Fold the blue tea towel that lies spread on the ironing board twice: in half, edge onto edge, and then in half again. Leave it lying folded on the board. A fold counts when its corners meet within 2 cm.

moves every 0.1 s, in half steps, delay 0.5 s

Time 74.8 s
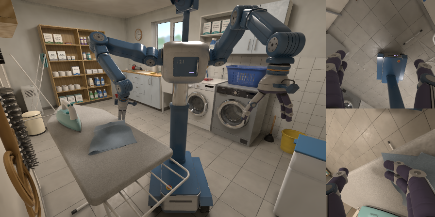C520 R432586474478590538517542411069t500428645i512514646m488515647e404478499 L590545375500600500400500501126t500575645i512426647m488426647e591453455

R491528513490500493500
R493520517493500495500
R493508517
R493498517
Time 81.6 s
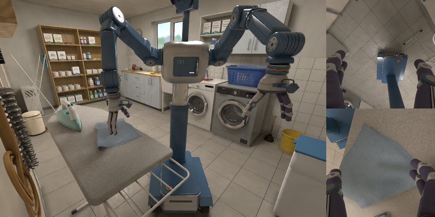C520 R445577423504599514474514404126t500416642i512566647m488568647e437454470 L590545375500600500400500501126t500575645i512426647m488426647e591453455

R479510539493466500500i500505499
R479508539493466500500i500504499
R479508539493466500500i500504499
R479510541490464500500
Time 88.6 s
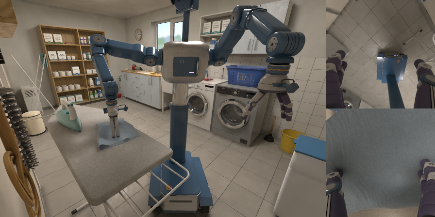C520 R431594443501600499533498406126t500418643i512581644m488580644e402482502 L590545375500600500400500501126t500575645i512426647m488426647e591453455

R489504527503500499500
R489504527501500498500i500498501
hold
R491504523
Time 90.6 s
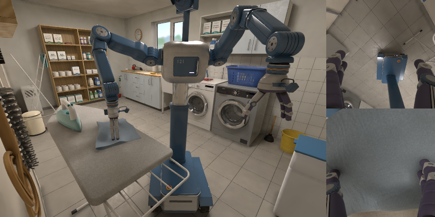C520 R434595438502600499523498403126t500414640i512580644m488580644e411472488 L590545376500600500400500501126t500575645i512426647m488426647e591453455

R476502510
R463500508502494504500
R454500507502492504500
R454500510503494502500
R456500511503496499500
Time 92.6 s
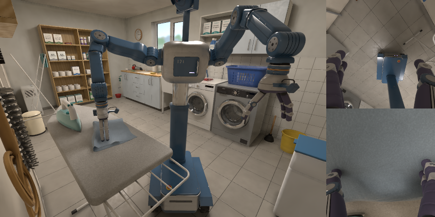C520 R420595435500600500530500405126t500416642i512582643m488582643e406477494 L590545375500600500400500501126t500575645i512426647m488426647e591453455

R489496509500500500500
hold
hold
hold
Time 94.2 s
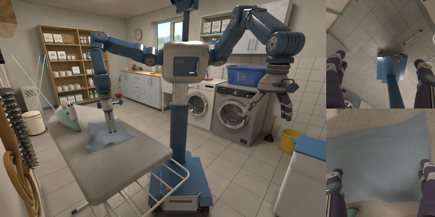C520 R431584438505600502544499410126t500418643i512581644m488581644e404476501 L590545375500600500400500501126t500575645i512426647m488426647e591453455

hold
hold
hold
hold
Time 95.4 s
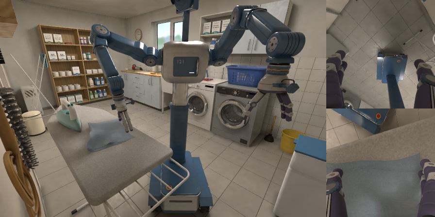C520 R444587443510599504552499415126t500418643i512581644m488581644e409469493 L590545375500600500400500501126t500575645i512426647m488426647e591453455

R481522535498498506500
R485520526
R494518520
R496508517
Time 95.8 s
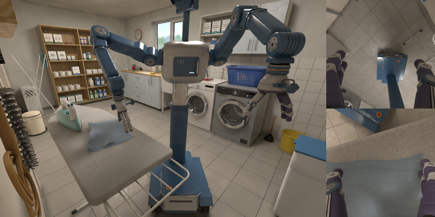C520 R443589445506600503553499415126t500418643i512581644m488581644e406474496 L590546375500600500400500501126t500575645i512426647m488426647e591453455

hold
hold
hold
hold
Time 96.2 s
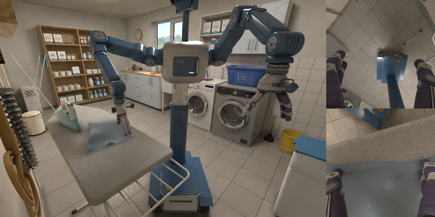C520 R441595447503600501554499416126t500418642i512581644m488581644e406476495 L590545375500600500400500501126t500575645i512426647m488426647e591453455

hold
R498502503501508498500
R503502488501516498500
R507502478503520499500
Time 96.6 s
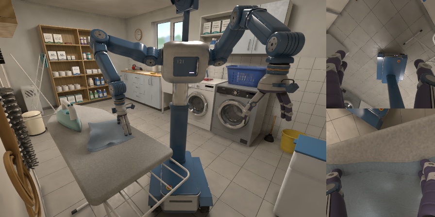C520 R441595447503600501554499416126t500417642i512581644m488581643e406476494 L590545375500600500400500501126t500575645i512426647m488426647e591453455

R510502475503520499500
R509502472502518501500
R503504471501516503500
R502504472501514503500
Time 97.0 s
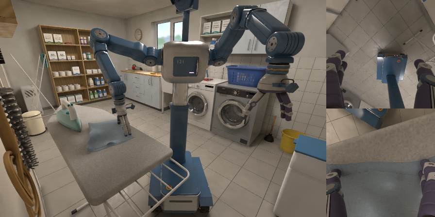C520 R442595445504600500550498414126t500415641i512581644m488581644e410472489 L590545376500600500400500501126t500575645i512426647m488426647e591453455

R500504471501514503500
R501502470501514503500
R501502470501514503500
R502504472501514503500
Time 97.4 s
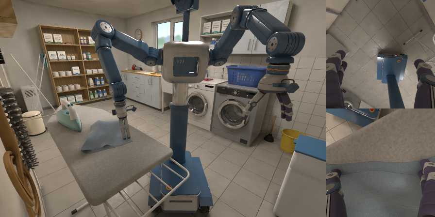C520 R445595438504600501536499407126t500416641i512581644m488581644e421466476 L590545376500600500400500501126t500575645i512426647m488426647e591453455

R502504472501514503500
R500502471501514503500
R500502471501514503500
R498504484502508504500
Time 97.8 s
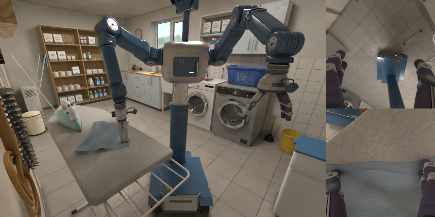C520 R447595430505600500522499402126t500416641i512581644m488580644e431463468 L590545376500600500400500501126t500575645i512426647m488426647e591453455

R497504498
R493504507502500501500
hold
hold
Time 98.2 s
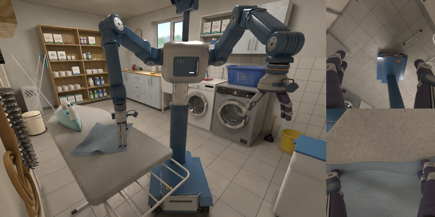C520 R449595422504600499510498401126t500416641i512581644m488580644e439463462 L590545376500600500400500501126t500575645i512426647m488426647e591453455

hold
R497502493502508501500
R501504477501516503500
R506504466501522503500
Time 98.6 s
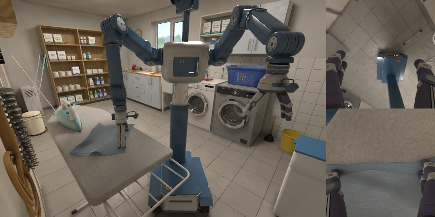C520 R449595421504600499508499400126t500416641i512581644m488580644e440463461 L590545376500600500400500501126t500575645i512426647m488426647e591453455

R510504463502524501500
R513504463502524501500
R512504465502524501500
R514504466500524500500
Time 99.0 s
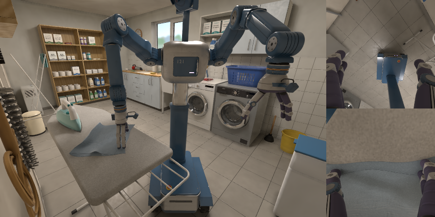C520 R450595418504600498504498400126t500415641i512581644m488580644e443463460 L590545376500600500400500501126t500575645i512426647m488426647e591453455

R515504464500526500500
R518504464500526500500
R520504467501528498500
R521504469501528498500
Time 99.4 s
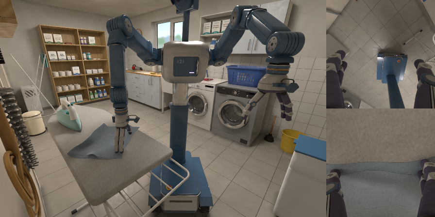C520 R453595410502600498488498401126t500415641i512581644m488580644e450464455 L590545376500600500400500501126t500575645i512426647m488426647e591453455

R520504470500528500500
R522504471500526500500
R522504474500526500500
R524504475500528500500
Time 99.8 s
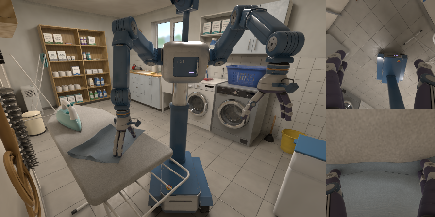C520 R457595403502600498470498405126t500415641i512581644m488580644e457467452 L590545376500600500400500501126t500575645i512426647m488426647e591453455

R525504478498528499500
R525504478498528499500
R522504481498524499500
R515504489500518500500
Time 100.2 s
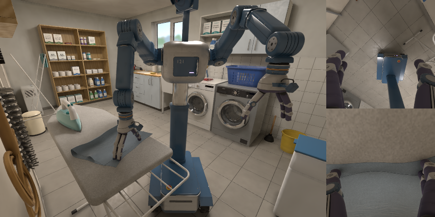C520 R461595397502600498453499412126t500415641i512581644m488581644e463469450 L590545376500600500400500501126t500575645i512426647m488426647e591453455

hold
hold
hold
R497484508
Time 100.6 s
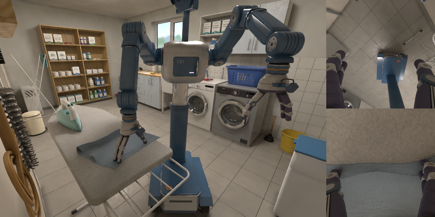C520 R466595392501600497438499422126t500416641i512581644m488582643e468471448 L590545376500600500400500501126t500575645i512426647m488426647e591453455

R493466517
R483466532499500502500
R473480547501498503500
R470492555502498504500
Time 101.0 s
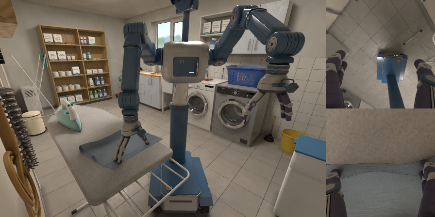C520 R467595392501600498435499424126t500416641i512581644m488583643e468471448 L590545376500600500400500501126t500575645i512426647m488426647e591453455

R470498552
R476508539503500502500
R485518526
R490524518
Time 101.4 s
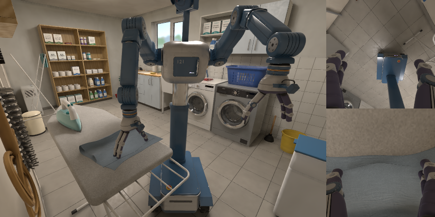C520 R464590397501600498436499423126t500418642i512581644m488581644e465464451 L590546375500600500400500501126t500575645i512426647m488426647e591453455

R493520514
R495512511
hold
hold
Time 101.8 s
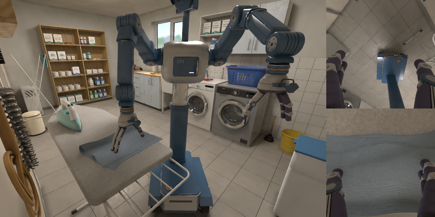C520 R459592405500600499436499423126t500418643i512581644m488581644e460463453 L590545375500600500400500501126t500575645i512426647m488426647e591453455

R497502508
hold
hold
R506502502
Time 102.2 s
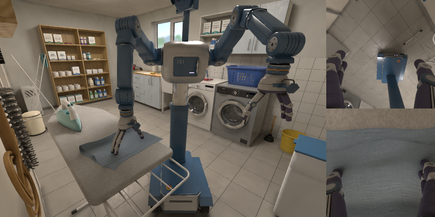C520 R459594406500600500436500423126t500418642i512581644m488581644e459465452 L590545375500600500400500501126t500575645i512426647m488426647e591453455

R515502496
R520502489
R523502487
R522502486
R522502486
R522502486
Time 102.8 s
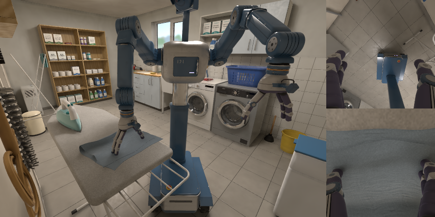C520 R460595405500600500436500423126t500418642i512581643m488581643e461465452 L590545375500600500400500501126t500575645i512426647m488426647e591453455

R521502487
R514502493
hold
hold
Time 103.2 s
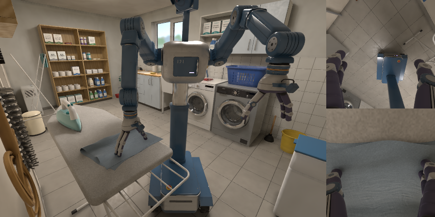C520 R464595402500600500436500423126t500417642i512582643m488581643e466466450 L590545375500600500400500501126t500575645i512426647m488426647e591453455

hold
hold
hold
hold
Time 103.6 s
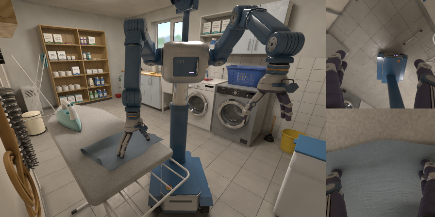C520 R467595400499600500437500423126t500417642i512582643m488581643e469467449 L590545375500600500400500501126t500575645i512426647m488426647e591453455

R489474509497500501500
R474450516497498501500
R453448531498496499500
R432462546498496499500
R422474554497496498500
R418480556498494499500
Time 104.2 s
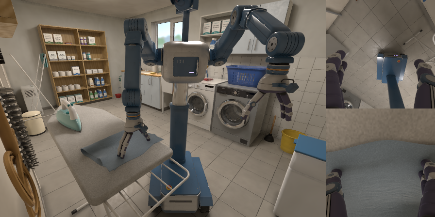C520 R467594400500600500437500423126t500417642i512582643m488581643e468465450 L590545375500600500400500501126t500575645i512426647m488426647e591453455

R420492554498494499500
R420504557499496497500
R423514559499496497500
R427520557498496499500
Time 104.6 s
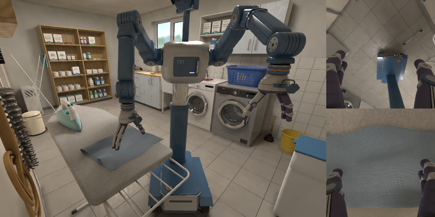C520 R457585406501600498439499421126t500418643i512581644m488581644e453457458 L590545375500600500400500501126t500575645i512426647m488426647e591453455

R449530543
R474538528
R492534516
R499524512
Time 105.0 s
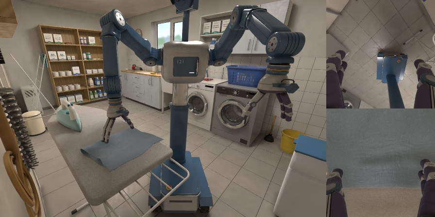C520 R443585415505600496442500418126t500418643i512581644m488581644e430460471 L590545375500600500400500501126t500575645i512426647m488426647e591453455

R498512513
hold
R496502517500500500500
hold
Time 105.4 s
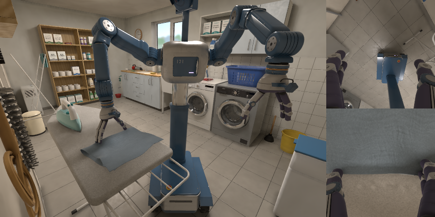C520 R435592421506600495444499417126t500418643i512581644m488581644e424466473 L590545376500600500400500501126t500575645i512426647m488426647e591453455

hold
R497500515
hold
R499500519
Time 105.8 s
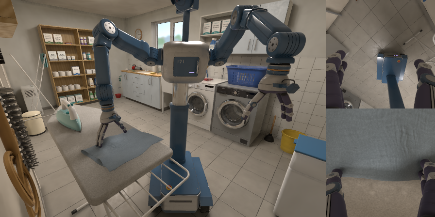C520 R435595420506600495444499417126t500418642i512581644m488581643e425467471 L590545375500600500400500501126t500575645i512426647m488426647e591453455

R509500530
R515500539
R520502545499498502500
R522502546
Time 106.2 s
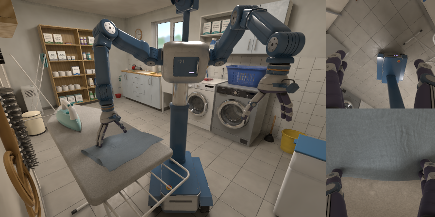C520 R435595420506600495444499417126t500418642i512581644m488581643e425467471 L590545375500600500400500501126t500575645i512426647m488426647e591453455

R522502546
R518502541
R510502531
hold
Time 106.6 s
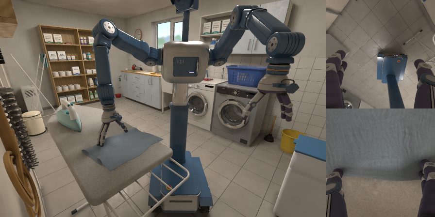C520 R437594423506600495444500417126t500419643i512581644m488582643e424466473 L590546375500600500400500501126t500575645i512426647m488426647e591453455

hold
R500502517
hold
hold
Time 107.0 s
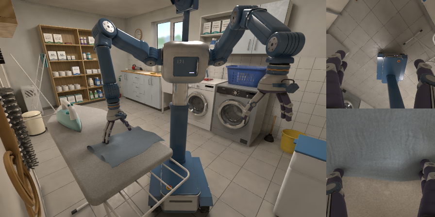C520 R441594428506600496445500417126t500420643i512581644m488582643e423466475 L590545375500600500400500501126t500575645i512426647m488426647e591453455

R504502522
R514502529
R516502530
hold
R504502519
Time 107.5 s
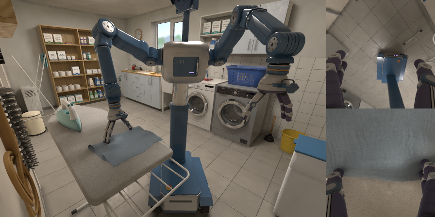C520 R441594428506600496445500417126t500420643i512581644m488582643e423466475 L590545375500600500400500501126t500575645i512426647m488426647e591453455

R500502517499500502500
hold
hold
R500502517
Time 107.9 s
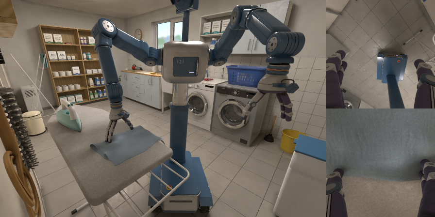C520 R443594430506600496445500417126t500420643i512581644m488582643e423465475 L590545375500600500400500501126t500575645i512426647m488426647e591453455

R500500517
R505478511499502502500
R511448498501506503500
R525440474503510507500
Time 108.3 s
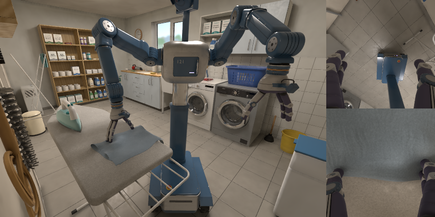C520 R443594430506600496445500416126t500419643i512581644m488582643e423465475 L590545375500600500400500501126t500575645i512426647m488426647e591453455

R541456450504512508500
R551476433506512509500
R556486425506512509500
R558498426504512508500
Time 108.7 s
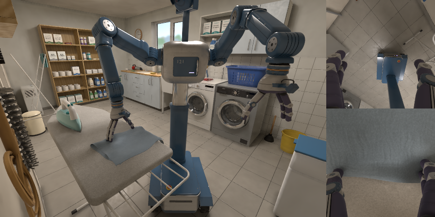C520 R444590429506600496444500417126t500419643i512581644m488581644e424462475 L590545375500600500400500501126t500575645i512426647m488426647e591453455

R557510430502510504500
R556518432502510504500
R556520436502510504500
R540514455502508501500
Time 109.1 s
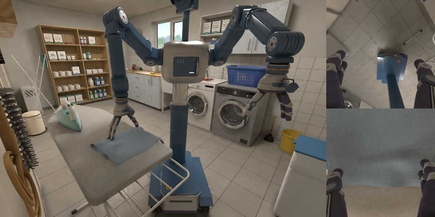C520 R454584415499600500437499422126t500419643i512581644m488581644e450455461 L590545375500600500400500501126t500575645i512426647m488426647e591453455

R517504482500504500500
R500498500
hold
hold
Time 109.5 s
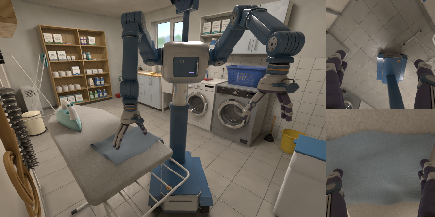C520 R466587400495600503431498427126t500419643i512581644m488581644e470462451 L590545375500600500400500501126t500575645i512426647m488426647e591453455

hold
R501512503
R501526503
R501532503
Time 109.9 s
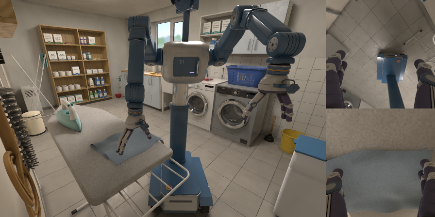C520 R468588397495600503430499428126t500419643i512581644m488581644e473464450 L590545375500600500400500501126t500575645i512426647m488426647e591453455

R499528504
R499516504
hold
hold
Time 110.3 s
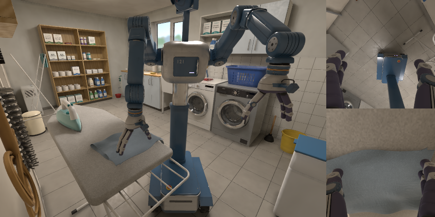C520 R468591397495600503430499428126t500419643i512581644m488581644e473466449 L590545375500600500400500501126t500575645i512426647m488426647e591453455

hold
hold
R501502506
R506502509
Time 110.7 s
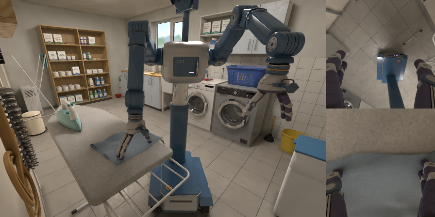C520 R468594397495600503430499428126t500418643i512581644m488581644e473469448 L590545375500600500400500501126t500575645i512426647m488426647e591453455

R512502511
R517502514
R517502514
R511502512
hold
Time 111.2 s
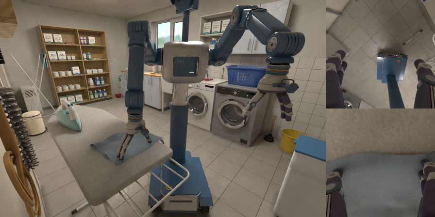C520 R469594397495600504430499428126t500418643i512581643m488581644e473469448 L590545375500600500400500501126t500575645i512426647m488426647e591453455

hold
hold
hold
R500478507
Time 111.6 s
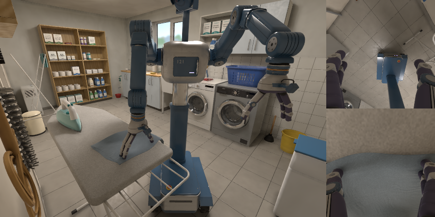C520 R472594398495600504430499428126t500419643i512581643m488581644e475468448 L590545375500600500400500501126t500575645i512426647m488426647e591453455

R499456512497500501500
R493448524495498497500
R485456543493496493500
R478464553490496490500
R480470551490496490500
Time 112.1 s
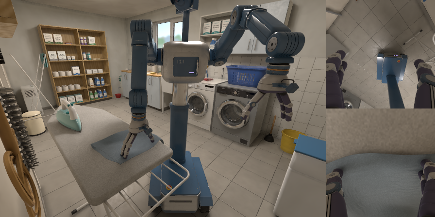C520 R472594399495600504430499428126t500419643i512581643m488581644e475467449 L590545375500600500400500501126t500575645i512426647m488426647e591453455

R486480534
R494492515498500499500
hold
hold
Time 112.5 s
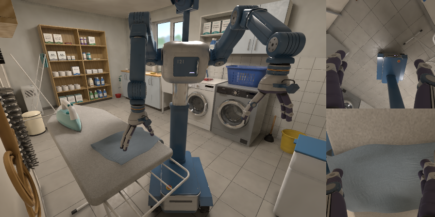C520 R470585404499600500432499427126t500418643i512581644m488581644e469456455 L590545375500600500400500501126t500575645i512426647m488426647e591453455

R475506519502498501500
R449514536503496502500
R432518546
R434520547504498505500
